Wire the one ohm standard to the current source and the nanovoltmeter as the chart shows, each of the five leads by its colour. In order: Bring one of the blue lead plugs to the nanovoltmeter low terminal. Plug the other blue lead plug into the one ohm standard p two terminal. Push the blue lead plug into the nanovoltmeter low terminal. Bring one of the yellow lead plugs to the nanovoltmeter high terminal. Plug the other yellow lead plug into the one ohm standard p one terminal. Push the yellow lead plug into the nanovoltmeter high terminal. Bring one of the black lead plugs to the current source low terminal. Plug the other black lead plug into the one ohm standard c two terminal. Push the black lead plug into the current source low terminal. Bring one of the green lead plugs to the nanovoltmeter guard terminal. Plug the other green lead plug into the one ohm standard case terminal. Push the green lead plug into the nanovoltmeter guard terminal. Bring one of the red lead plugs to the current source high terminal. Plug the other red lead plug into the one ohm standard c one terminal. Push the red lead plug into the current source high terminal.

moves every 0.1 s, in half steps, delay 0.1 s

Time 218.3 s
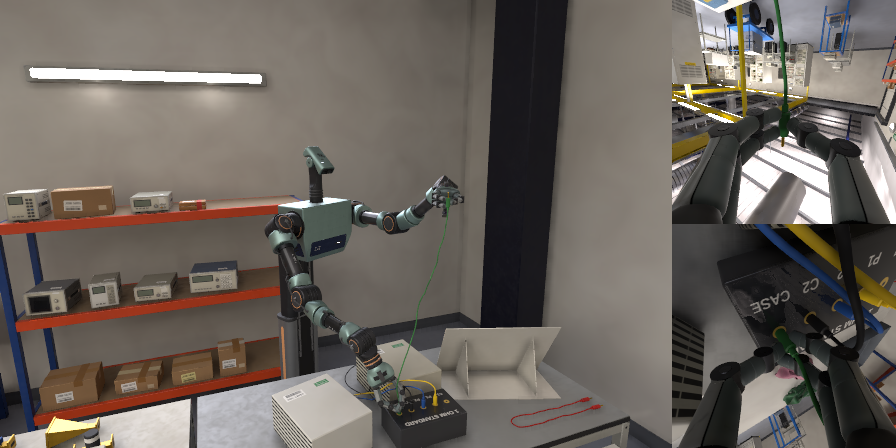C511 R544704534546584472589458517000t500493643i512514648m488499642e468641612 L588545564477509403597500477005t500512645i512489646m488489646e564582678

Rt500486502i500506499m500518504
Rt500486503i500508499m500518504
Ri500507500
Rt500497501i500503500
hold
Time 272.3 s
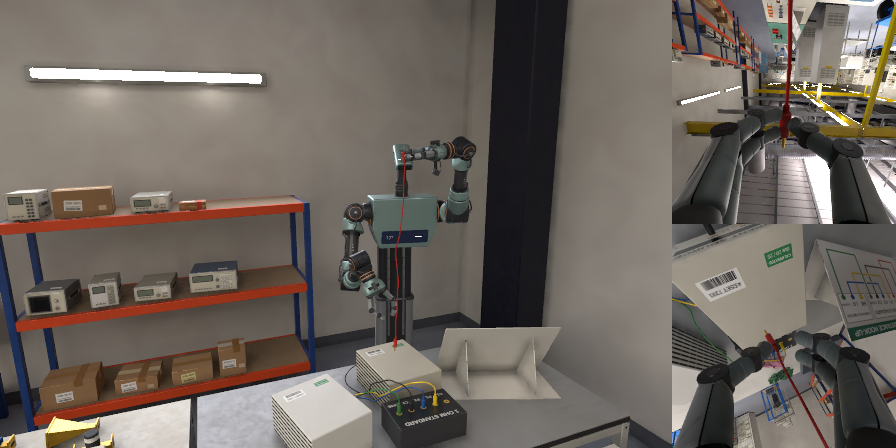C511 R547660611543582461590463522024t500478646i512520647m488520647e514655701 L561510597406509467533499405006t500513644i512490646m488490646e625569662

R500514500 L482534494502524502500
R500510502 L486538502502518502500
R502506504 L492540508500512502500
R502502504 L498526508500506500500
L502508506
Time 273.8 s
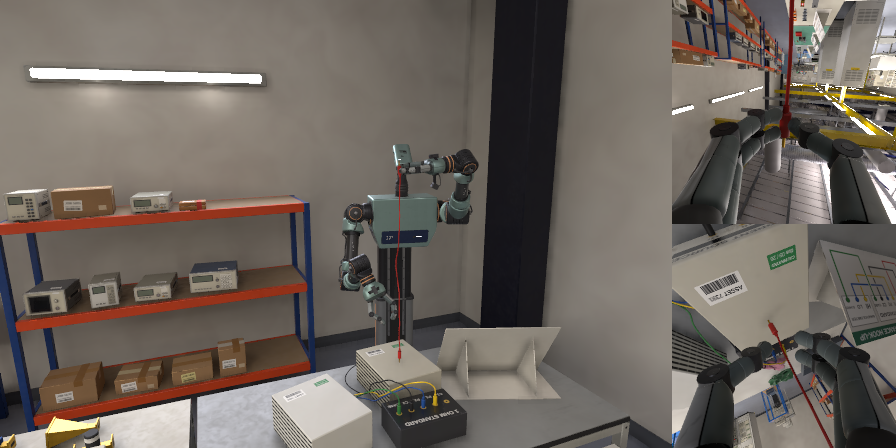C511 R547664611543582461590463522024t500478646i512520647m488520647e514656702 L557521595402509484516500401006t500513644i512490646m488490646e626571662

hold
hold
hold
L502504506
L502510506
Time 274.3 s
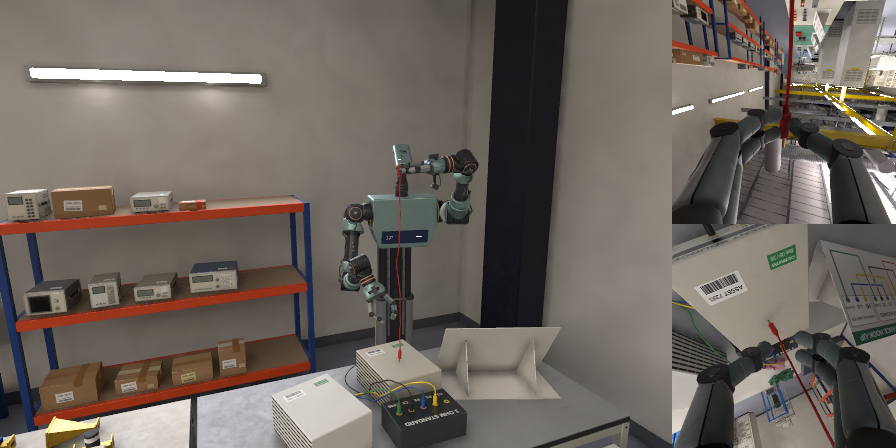C511 R547664611543582461590463522024t500478646i512520647m488520647e514656702 L557521595402509484516500401006t500513644i512490646m488490646e626571662

hold
hold
L502498504
hold
hold
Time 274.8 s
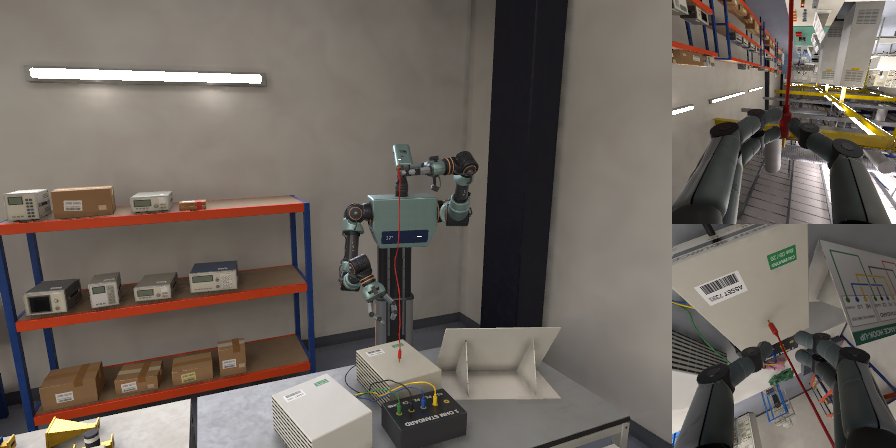C511 R547664611543582461590463522024t500478646i512520647m488520647e514656702 L557523595402509484516500401006t500513644i512490646m488490646e626573662

R506516500500498502500
R514536494500494502500
R520554486498492502500 L502498504
R522566478498492504500
R524570472498492504500
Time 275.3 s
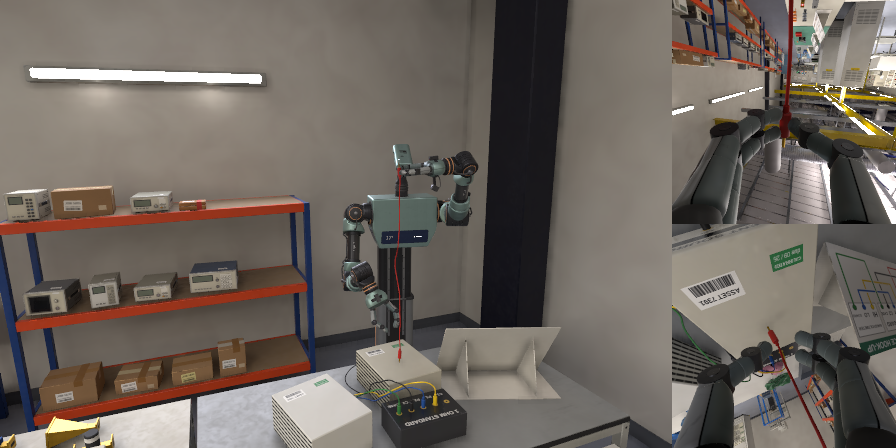C511 R550673609543582463590465527024t500478646i512520647m488520647e518657703 L557523595402509484516500401006t500513644i512490646m488490646e626572662

R522564464496490504500
R516546464
R510530466
R506516462
R506508460
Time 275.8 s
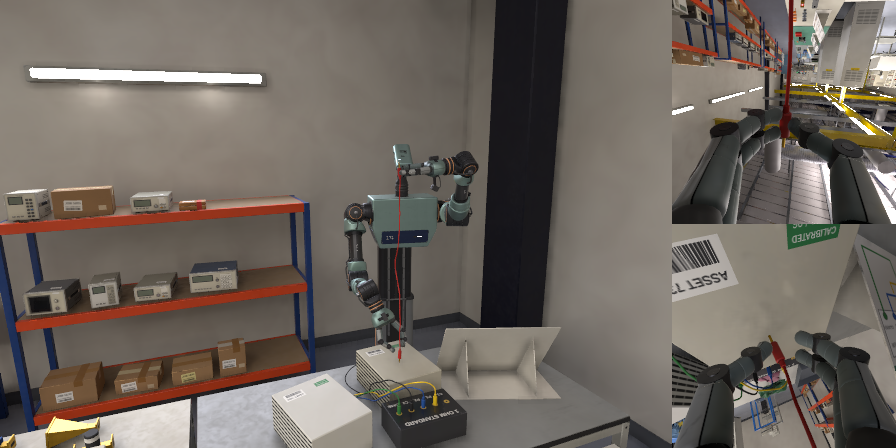C511 R554687599543583464589467532024t500478646i512520647m488520647e523655699 L557523595402509484516500401006t500513644i512490646m488490646e626572662

R506502468
R504498478 Lt500479489i500521489
R502496490
hold
hold
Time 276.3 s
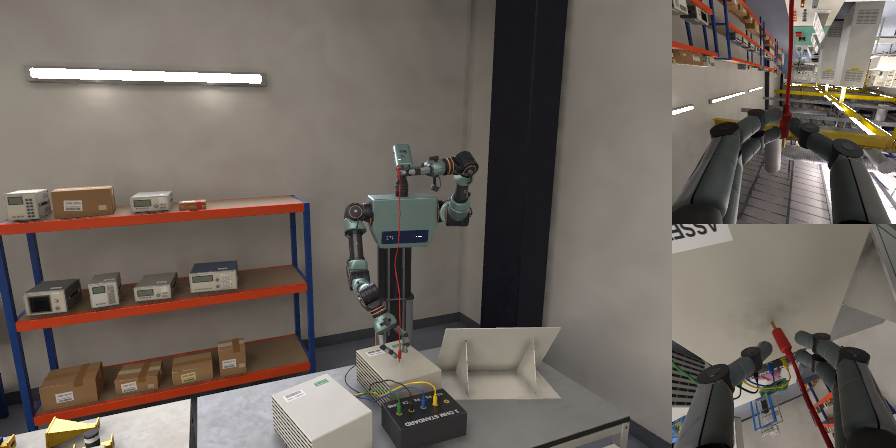C511 R555688592543583464589467532024t500478646i512520647m488520647e524652692 L557523595402509484516500401006t500513644i512490646m488490645e625573662

hold
Rt500505500i500496500m500496500
Rt500506499i500495500m500495500
Rt500506500i500495500m500495500
Rt500506500i500495500m500495500
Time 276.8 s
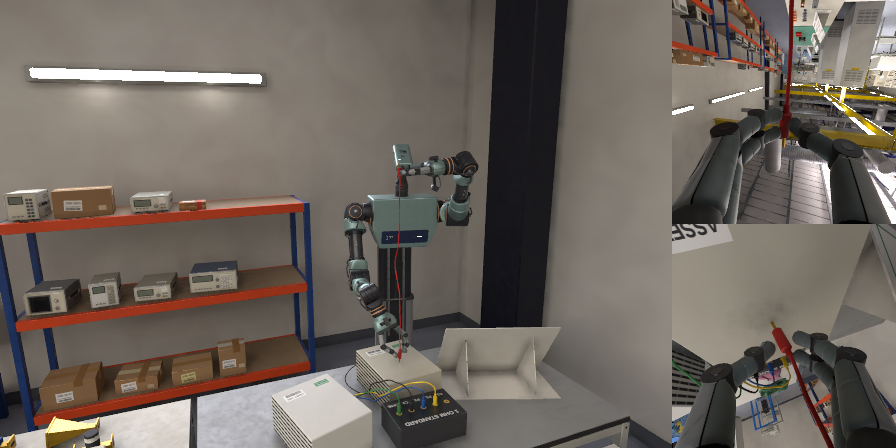C511 R555688592543583464589467532017t500483646i512517647m488517647e524652692 L557523595402509484516500401006t500513644i512490646m488490645e625573662

Rt500505500i500495500m500495500
Rt500506500i500495500m500495500
Rt500506500i500495500m500495500
Rt500500499i500500499m500495500
Rm500495500
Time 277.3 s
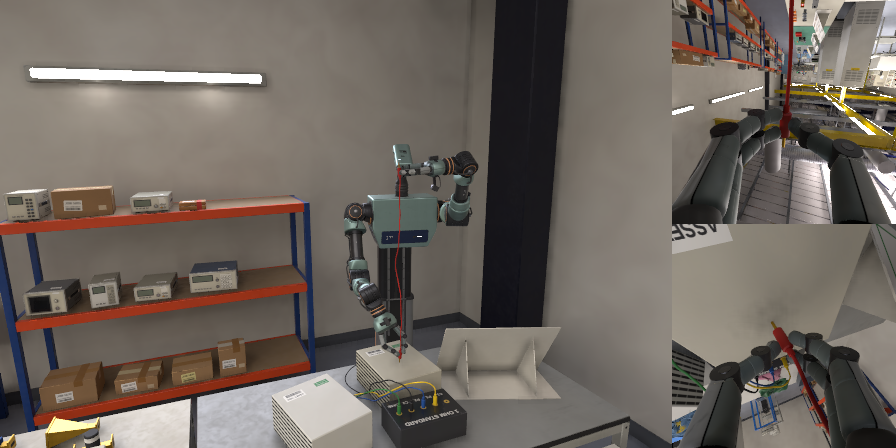C511 R555688592543583464589467532006t500489647i512513648m488510647e524652692 L557523595402509484516500401006t500513644i512490646m488490645e626572662

Rt500499499m500495500
Rt500512496i500491497m500495497
Rt500521491i500485495m500489494
Rt500526486i500479491m500485491
R500492502t500523487m500488493
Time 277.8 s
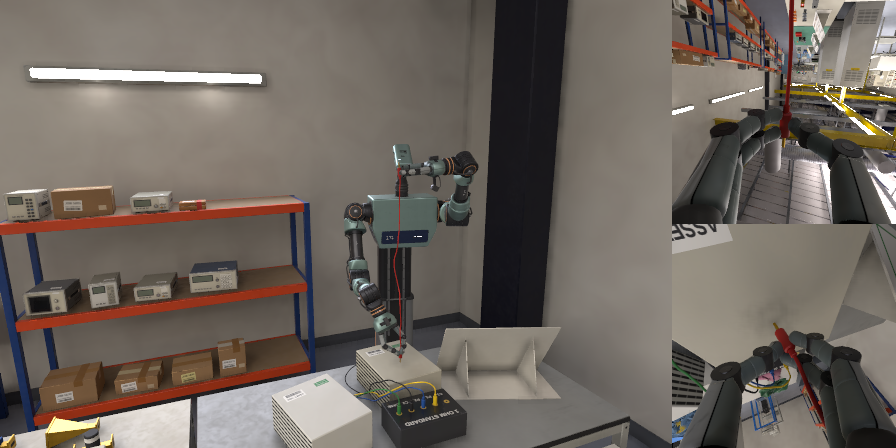C511 R555688592543583464589467532000t500492645i512514647m488502644e524652692 L557523595402509484516500401006t500513644i512490646m488490645e626572662

R500484502
R502474504t500521488m500492495
R502468504
R502476502
R500488502
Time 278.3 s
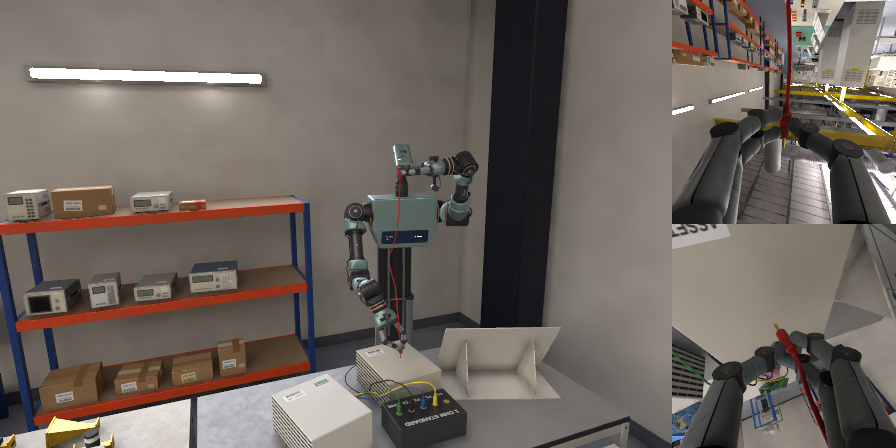C511 R555683592543583464589467532000t500494644i512514647m488500642e524651691 L557523595402509484516500401006t500513644i512490646m488490645e626572662

hold
hold
hold
hold
hold
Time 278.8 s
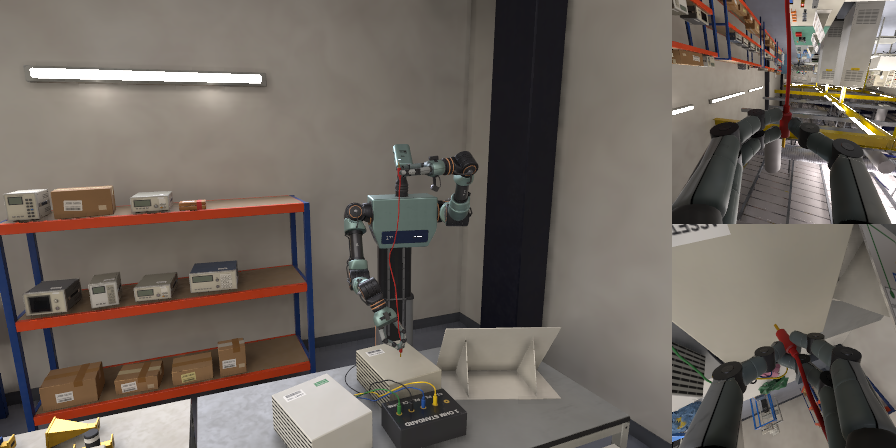C511 R555682592543583464589467532000t500494644i512514647m488500642e524651691 L557523595402509484516500401006t500513644i512490646m488490645e626572662

hold
hold
hold
hold
hold
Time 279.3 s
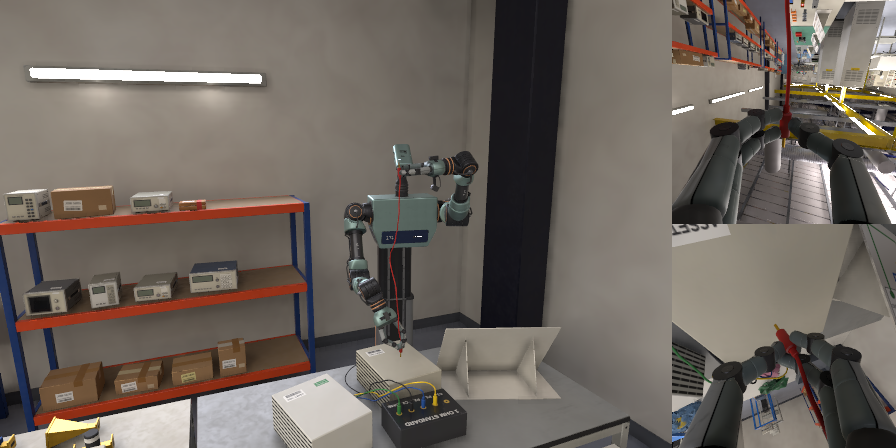C511 R555682592543583464589467532000t500494644i512514647m488500642e524651691 L557523595402509484516500401006t500513644i512490646m488490645e626572662

R500476502500502500500 L522488494500494500500
R494454502500510500500 L544478482500486500500
R480450502502530498500 L558476470500480500500
R466464504506550496500 L558482464500474500500
R452480504510560494500 L550488460500472500500
R442492504510564492500 L544496460500472500500
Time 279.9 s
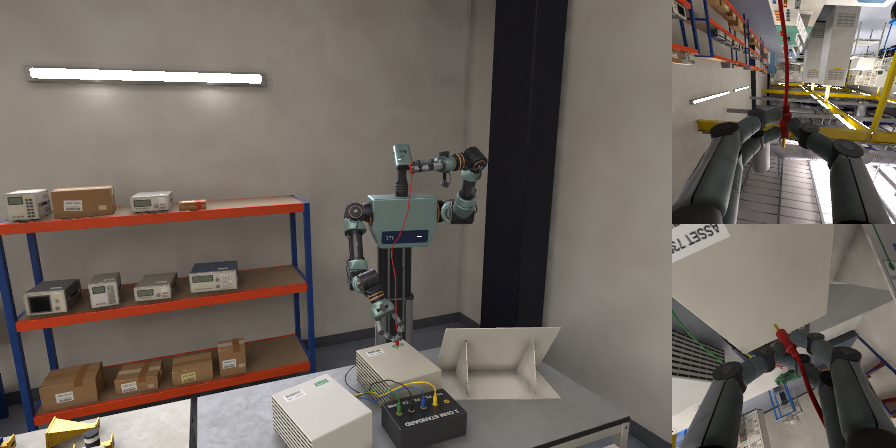C511 R550674592536583457593465512000t500494644i512514647m488500642e524652692 L567519588405509470530500405006t500513644i512490646m488490645e630570661

R440502504508564492500 L538502460500472500500
R442506506508564492500 L538504460500472500500
R454504506506552492500 L534502468500476500500
R466504506504540494500 L528502478500482500500
R482500504502522498500 L516500492498490502500
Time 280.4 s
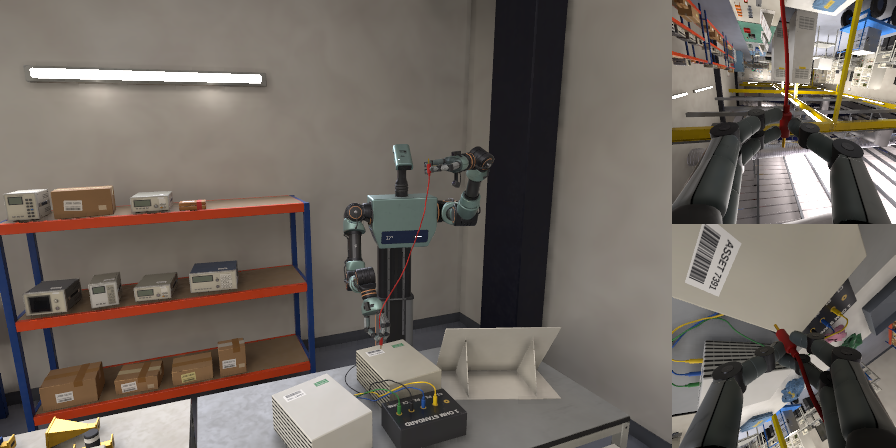C511 R535674592516585449582460458000t500494644i512514647m488500642e521654696 L578519576415509448552500415006t500513644i512490646m488490645e633572661

hold
L500498504500498500500
hold
R500498502
hold
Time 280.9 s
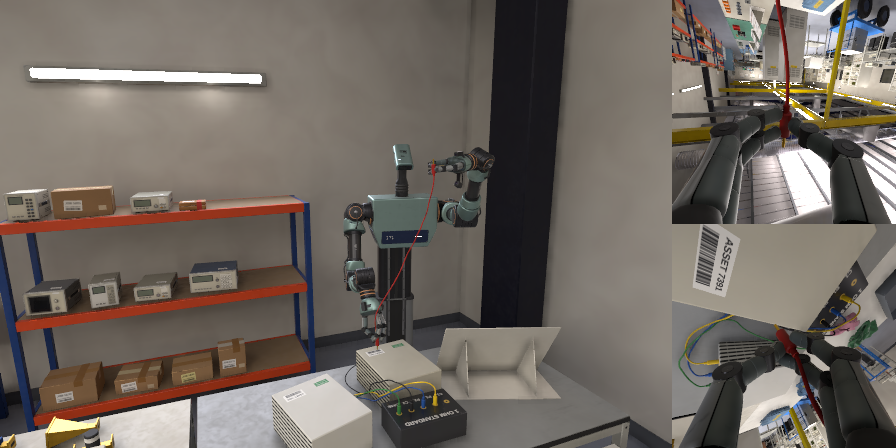C511 R533674592512585449577459450000t500494644i512514647m488500642e521654696 L580519575418509444556500417006t500513644i512490646m488490645e633574661

hold
L500498506
hold
hold
hold
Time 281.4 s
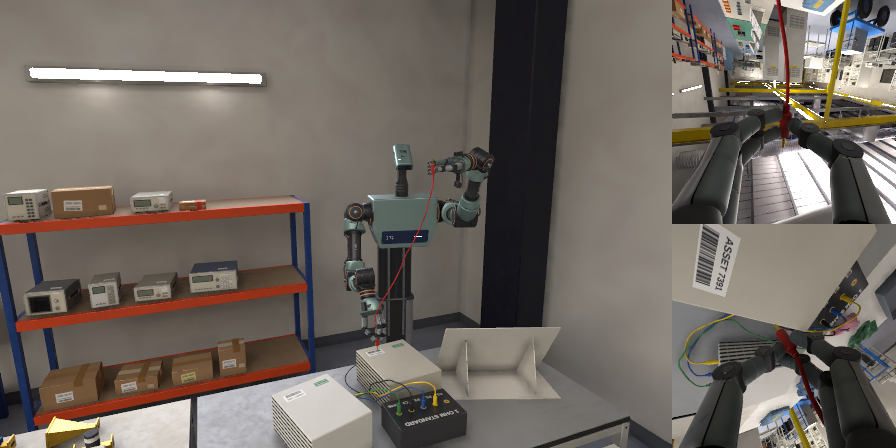C511 R533674592512585449577459450000t500494644i512514647m488500642e520654696 L580519575418509444556500417006t500513644i512490646m488490645e633574661

hold
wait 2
B503500506
B509500520
B516502538
B522503552
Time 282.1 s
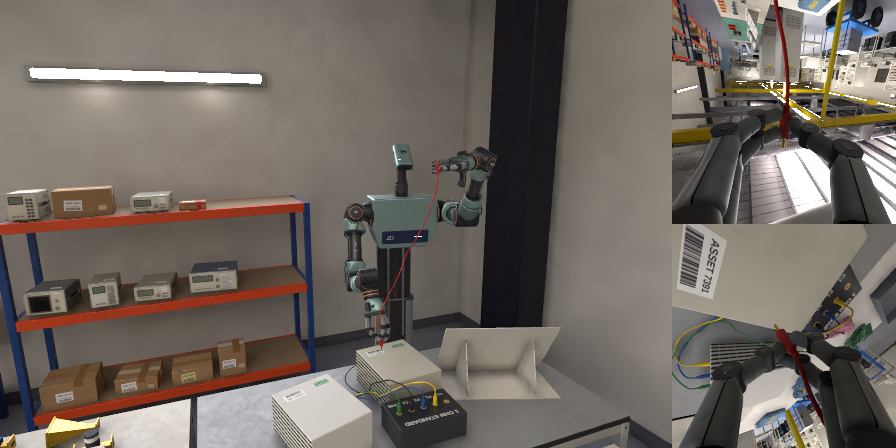C511 R539674589514585449579459454000t500494644i512514647m488500642e522654693 L586519574420509440560500420006t500513644i512490646m488490645e636574660

B525504558
B525504558
L503498507500502500500 B521503548
B514502533
R491492512498500498500 B506501516
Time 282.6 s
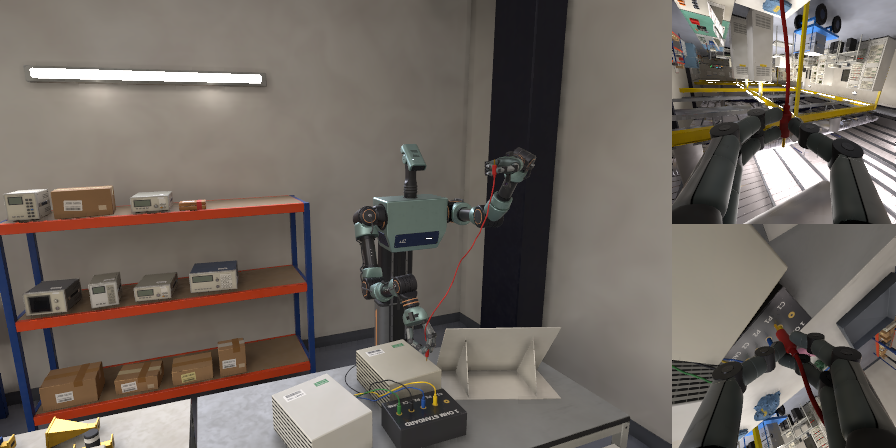C511 R577675570523585453586460469000t500494644i512514647m488500642e538654671 L627520564433509427574501432006t500513644i512490646m488490645e656574661

hold
L487494511
hold
hold
hold
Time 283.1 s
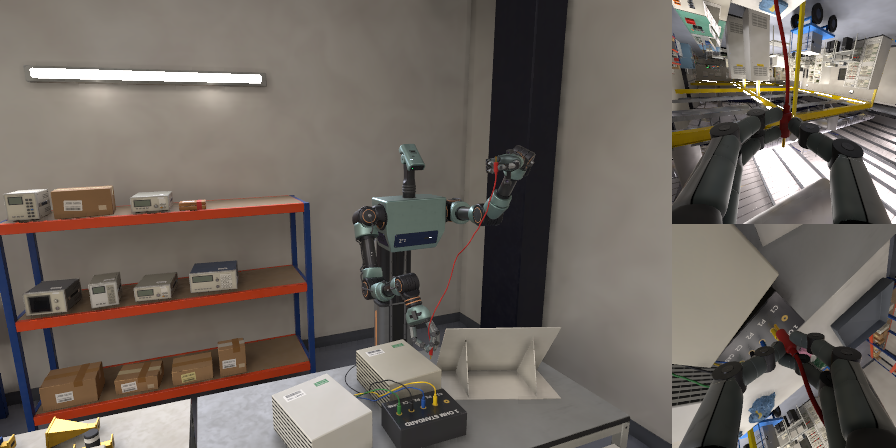C511 R577674571525585453586459471000t500494644i512514647m488500642e540654669 L627519567434509426574500433006t500513644i512490646m488490645e659573662

hold
hold
R498496508
hold
L499498506
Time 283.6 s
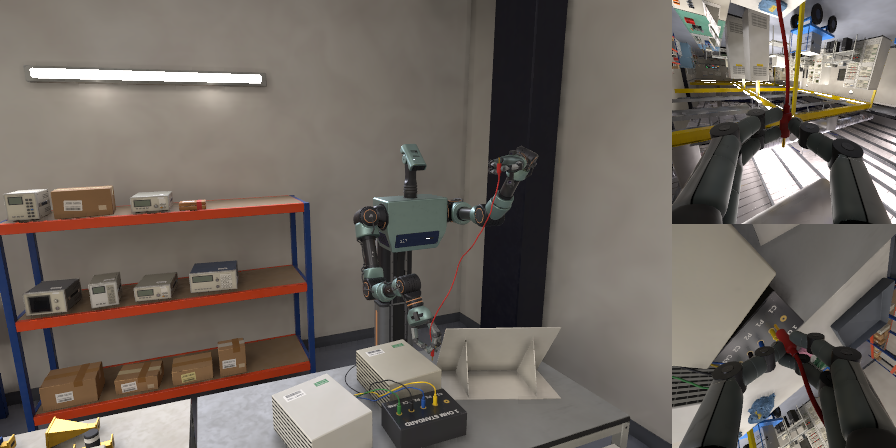C511 R578674571525585453586459471000t500494644i512514647m488500642e540654669 L628519566434509426575500433006t500513644i512490646m488490645e659573662

R500498500
hold
hold
hold
hold
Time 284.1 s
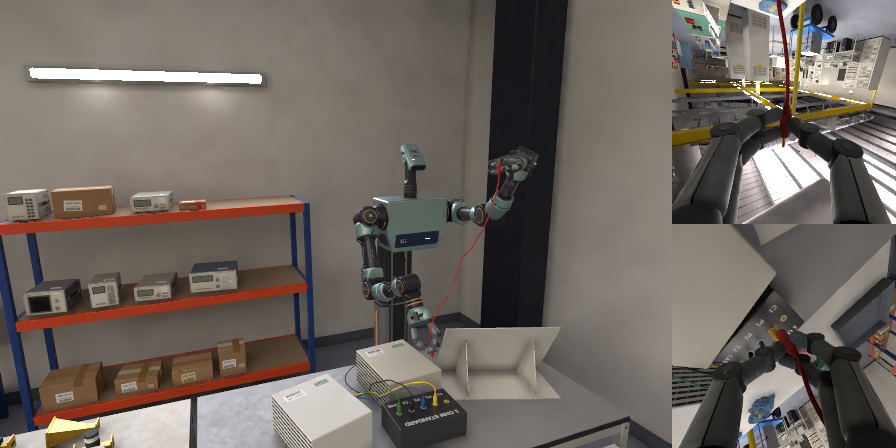C511 R578674570525585453586459471000t500494644i512514647m488500642e540654669 L629519565434509426575500433006t500513644i512490646m488490645e659573662

R501474502 L501494511
R504458493 L506494508
R516476463499500498500 L519514488
R526514439 L531538467
R530544431 L535558459
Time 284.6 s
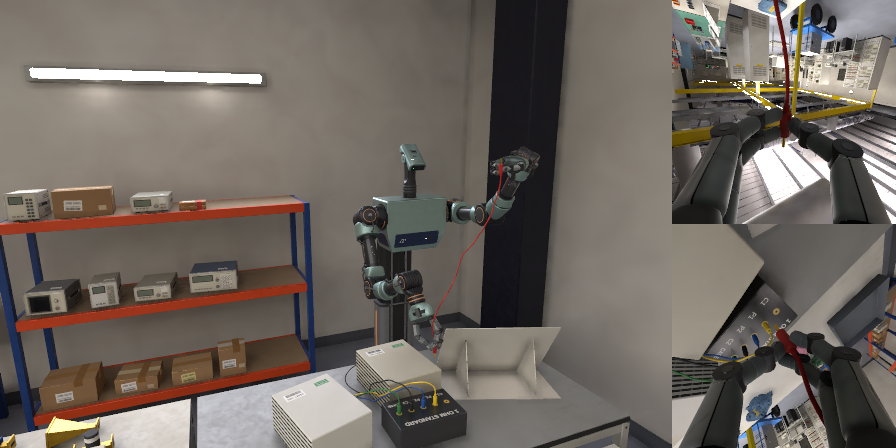C511 R580670565525584453586458471000t500494644i512514647m488500642e542651664 L631521564434509426574500433006t500513644i512490646m488490645e660573662

R528562433 L534566465
R518576447498500501500 L524572477
R508578463498500501500 L512568493
R503570482 L504560507
R499554496 L502546517
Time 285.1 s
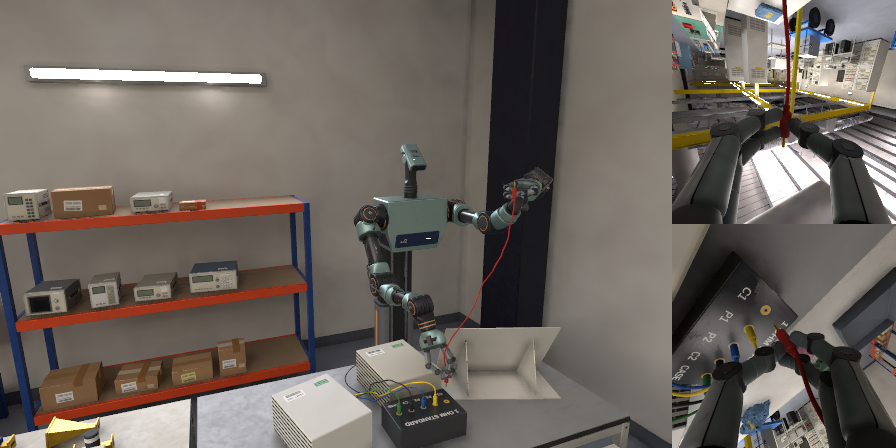C511 R586689550525585453586459471000t500494644i512514647m488500642e547644655 L638540556434509426575500433006t500513644i512490646m488490645e663581662

R499530504 L500526515
R499510504
hold
hold
hold
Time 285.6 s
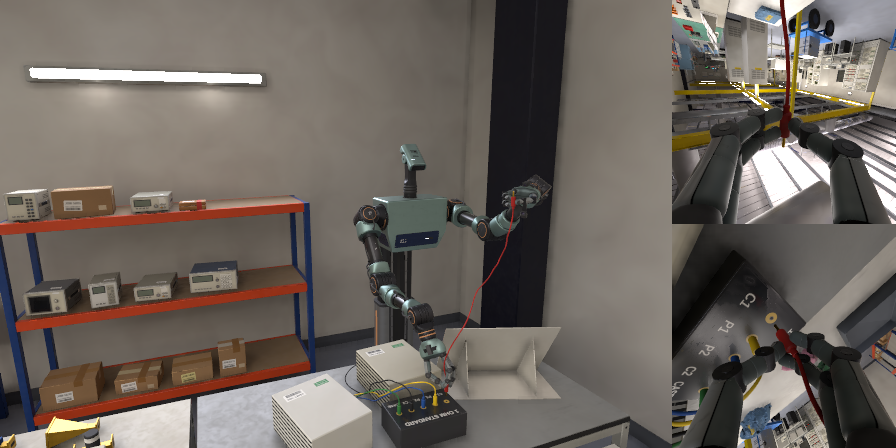C511 R585695549525585453586458471000t500494644i512514647m488500642e547643654 L638545558434509426575500433006t500513644i512490646m488490645e663589663

hold
R501496504
R501494504
hold
hold
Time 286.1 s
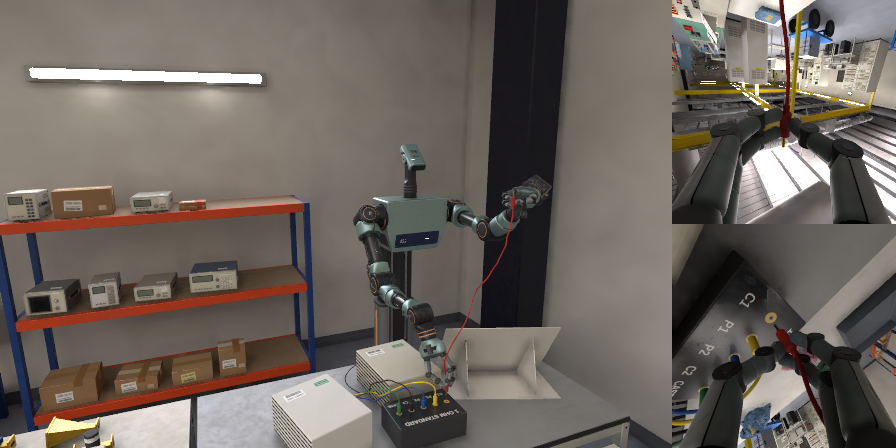C511 R586695550525585453586458471000t500494644i512514647m488500642e547644654 L638545558434509426575500433006t500513644i512490646m488490645e663589663

hold
hold
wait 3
R500506502502500499500
R500516500
R500516500
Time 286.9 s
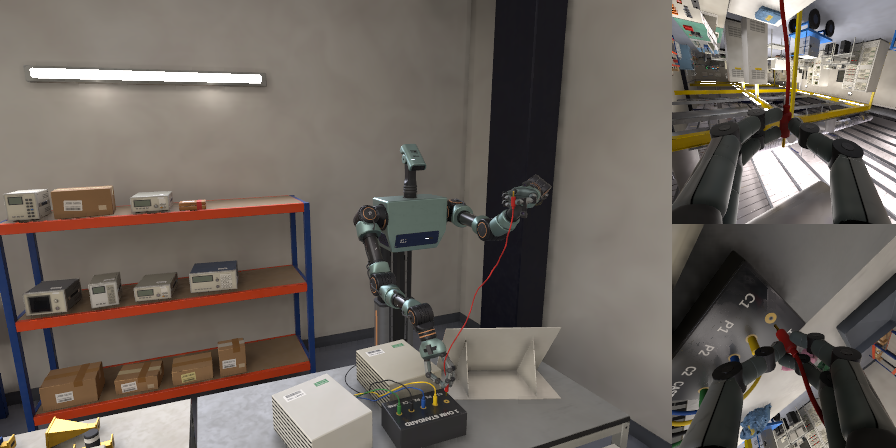C511 R586695550525585453586458471000t500494644i512514647m488500642e547643654 L638545558434509426575500433006t500513644i512490646m488490645e663589663

R500510500
R501510502
R501510504
R501512504
R499512504
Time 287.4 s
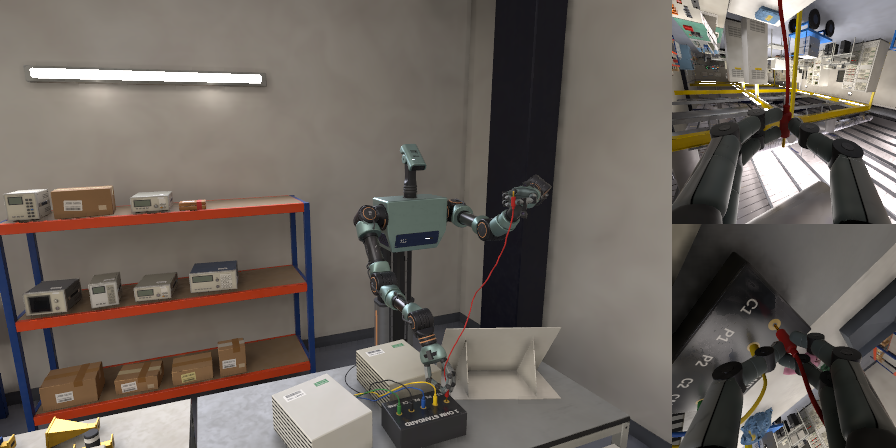C511 R586700549525585454586458471000t500494644i512514647m488500642e548642653 L638545558434509426575500433006t500513644i512490646m488490645e663589663

R499508504
hold
hold
hold
R499506504
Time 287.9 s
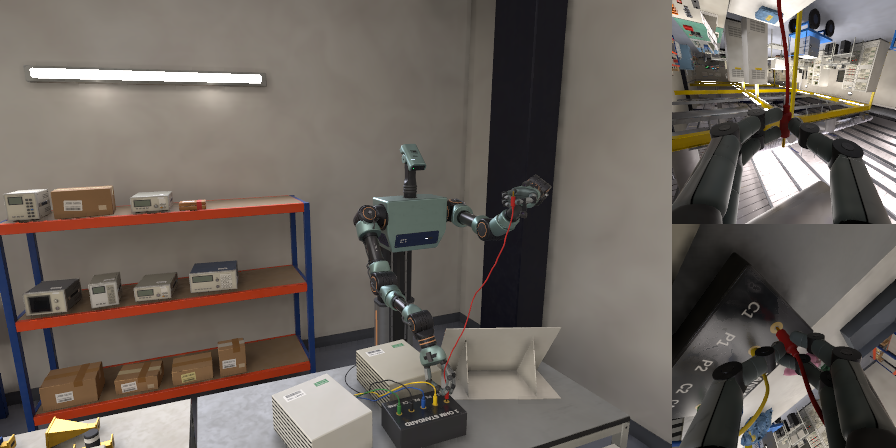C511 R586701549526585453586458471000t500494644i512514647m488500642e548642652 L638545558434509426575500433006t500513644i512490646m488490645e663589663

R499510504
R497514503
R497516503
R495514503
R495518505
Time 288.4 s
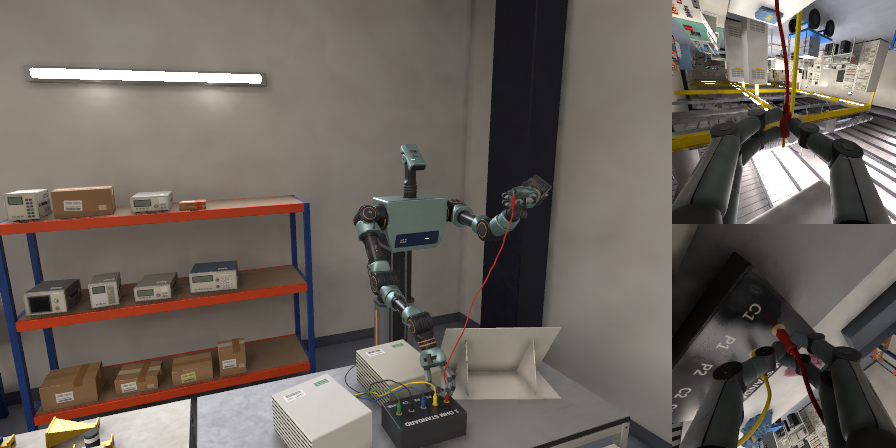C511 R586703549526585453586458471000t500494644i512515647m488500642e548642652 L638545558434509426575500433006t500513644i512490646m488490645e663589663

R494522507
R495524505502500500500
R493528504
R493530504
hold
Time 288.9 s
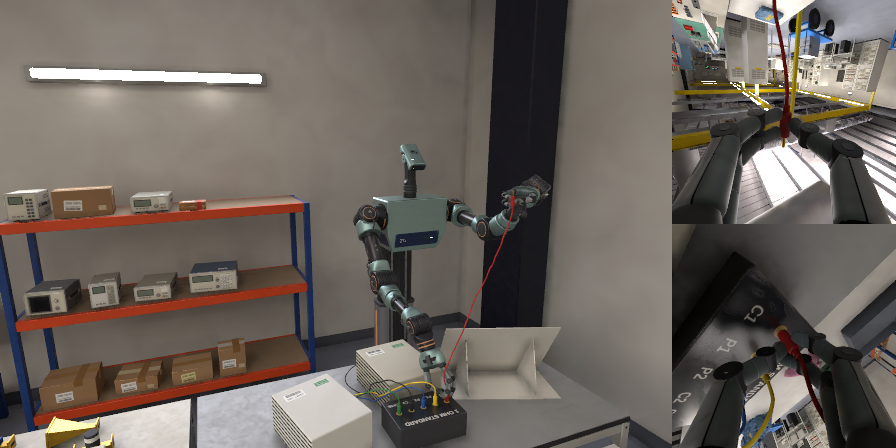C511 R585705549526584453586457471000t500496643i512516647m488501642e547641651 L638545559434509426575500433006t500513644i512490646m488490645e663589663

hold
hold
hold
R495514505
R497506503
R499498504
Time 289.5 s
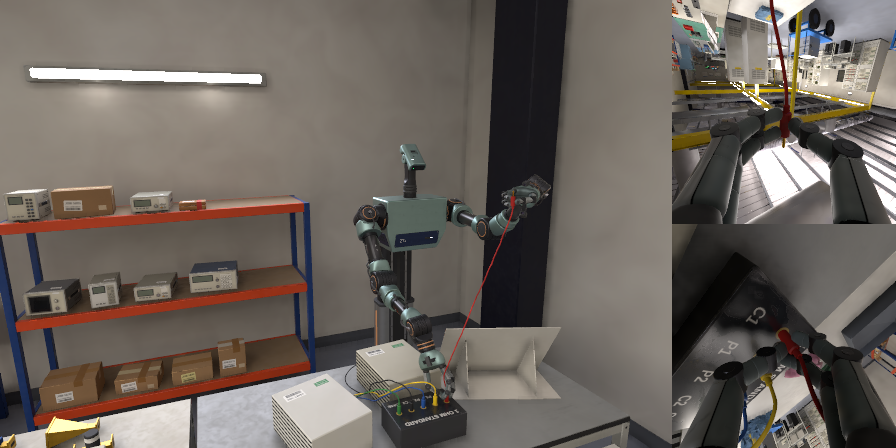C511 R585705549527584453586457471000t500496643i512516647m488501642e547641651 L638545559434509426575500433006t500513644i512490646m488490645e663589663

R499492504
R499492504
hold
hold
Rt500515491i500478491m500493497
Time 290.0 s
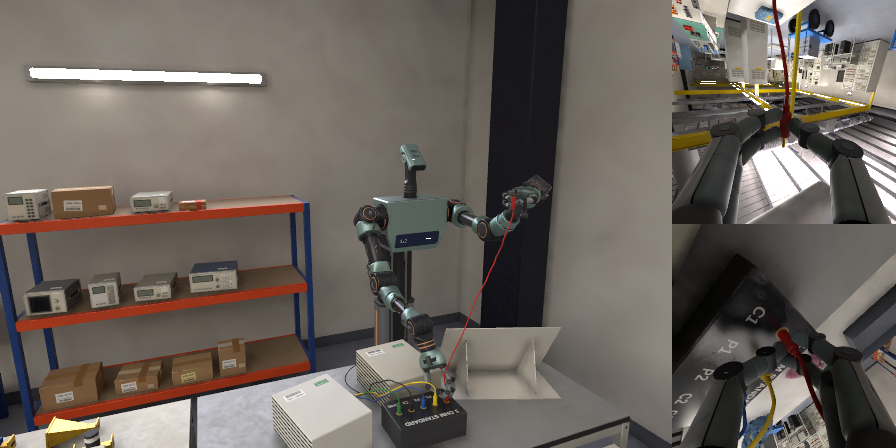C511 R585705549526585454586458471000t500496643i512516647m488501642e547642652 L638545558434509426575500433006t500513644i512490646m488490645e663589663

Rt500503497i500488495m500503501
R500492502t500489501i500500498m500515503
Rt500484502i500504499m500518504
Rt500484502i500506499m500519503
Rt500491501i500505500m500515502 L499498506
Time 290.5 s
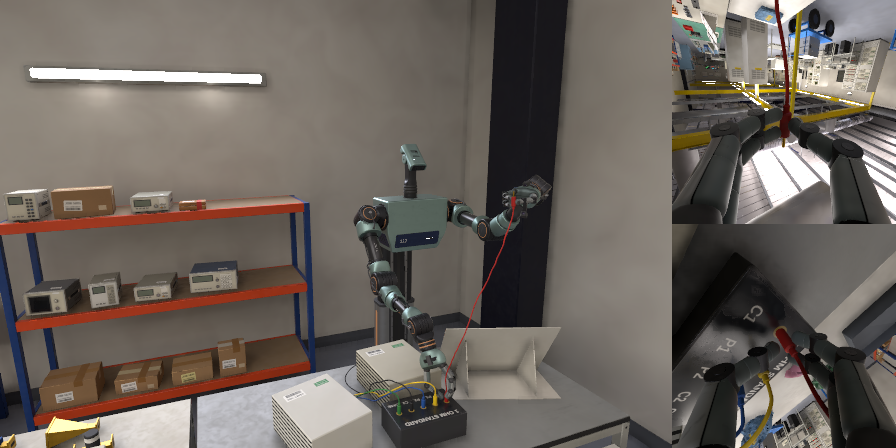C511 R586704549526585454586458471015t500484645i512518646m488514646e548642652 L638545558434509426575500433006t500513644i512490646m488490645e663589663

Ri500502500m500510501
Rt500501500
Rt500501500m500502500
Rm500496500
R499496504m500495499
R499492506
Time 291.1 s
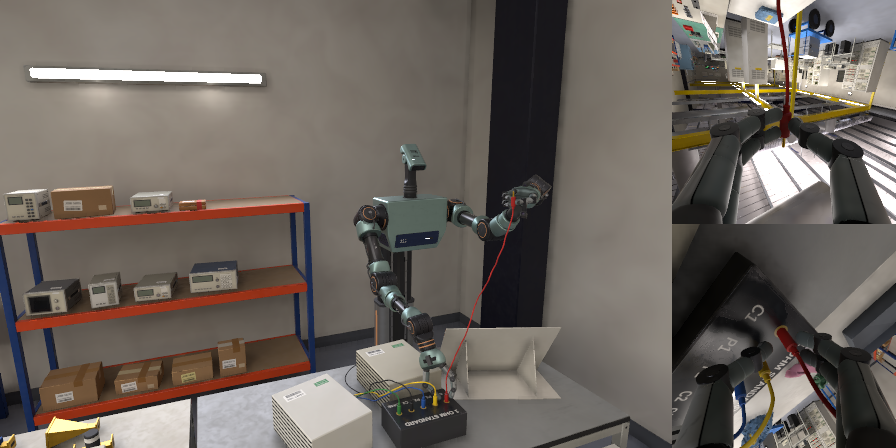C511 R585704549526585454586458471026t500479645i512521646m488524647e547642652 L638545558434509426575500433006t500513644i512490646m488490645e663589663

R503478513m500497500
R511456523
R521448538
R528456553
R516460552495486503500
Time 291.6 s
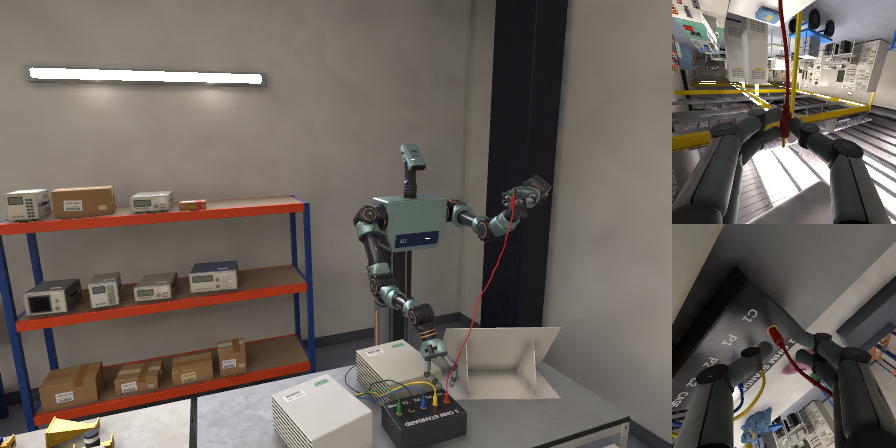C511 R588695555526585454586458471024t500479645i512521646m488520647e548646657 L638545558434509426574500433006t500513644i512490646m488490645e663589663

R490450539488462507500
R464444520481446512500i500499500 L500506508507500498500
R451444506476440512500 L497518512521500497500
R446444501473438516500 L494528515533500498500
R446440503473440518500 L496534517540500498500
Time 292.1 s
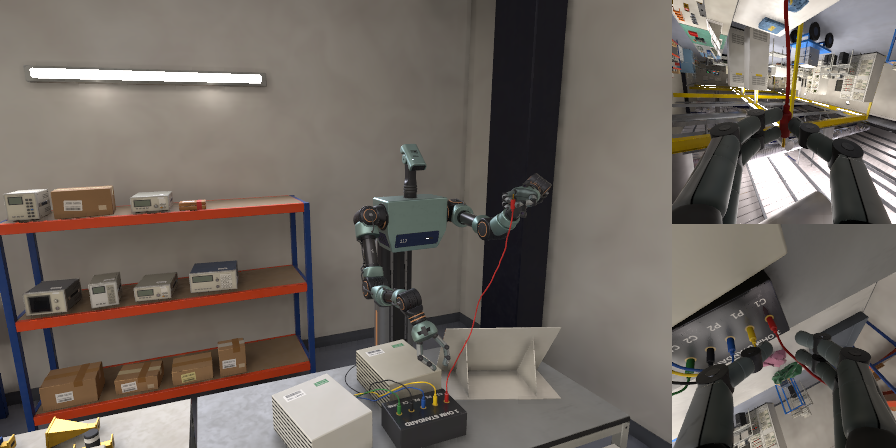C511 R582682561537580453593465514024t500479645i512520646m488520647e540651664 L638548559434517427575506434006t500513644i512490646m488490645e663588663

R447450515479456526500 L498536522542498496500
R446466534487482536500 L502538525543496494500
R446486550497514536500 L502538525543494494500
R444498558507544529500 L500536525543492494500
R433504561511538521500 L498538524541488494500
